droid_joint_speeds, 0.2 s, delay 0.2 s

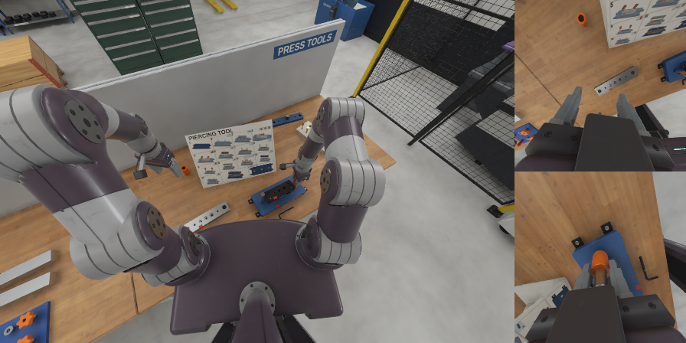R joints 9 32 40 96 1 11 72, 391 -240 94, 0 0 -100, -99 -14 0, 33. L joints 20 5 19 115 0 41 -34, 359 295 315, 1 0 -100, -25 -97 -1, 66. Torso joints 856. Base. Camera 9 -6 866, 50 -4 -86, -9 -100 0

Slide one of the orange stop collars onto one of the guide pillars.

[0.00, 0.02, 0.00, -0.01, 0.00, 0.00, 0.00, 1.00, 0.00, 0.00, 0.00, -0.01, 0.00, 0.00, 0.01, 0.30, 0.000, 0.000, 0.000, 0.00]
